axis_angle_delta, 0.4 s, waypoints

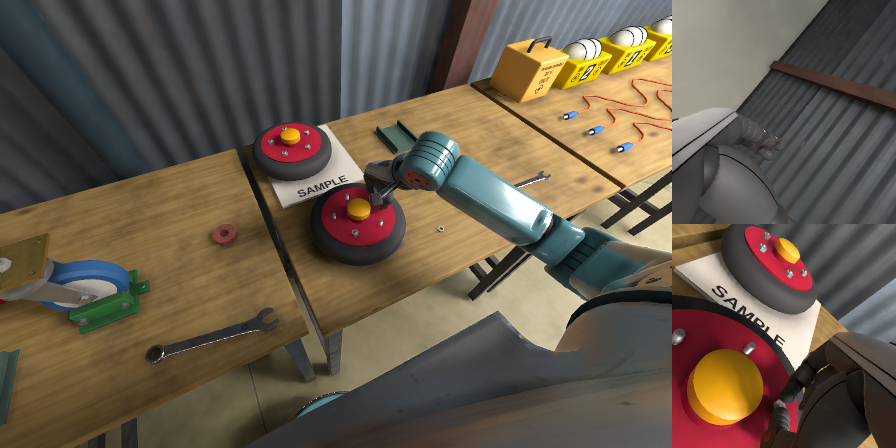R 472 -289 55, 0 0 -100, 100 -8 0, 0, tips 18 36 106, 19 60 108, 6 44 70. L 434 439 631, 100 -9 2, -8 -96 -26, 96, tips 15 12 123, 21 -106 124, 4 -106 125. Base. Head -25 54. Camera 134 -31 534, 53 -25 -81, -42 -91 0

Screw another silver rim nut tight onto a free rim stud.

right position: 0.1 0.0 -0.1; rotation: 0.00 0.01 1.00 23.3; gripper: 0.4; thumb: 0.0 -0.2 0.0; index: 0.0 0.2 0.0; middle: 0.0 0.0 0.2
left position: 0.0 0.0 0.0
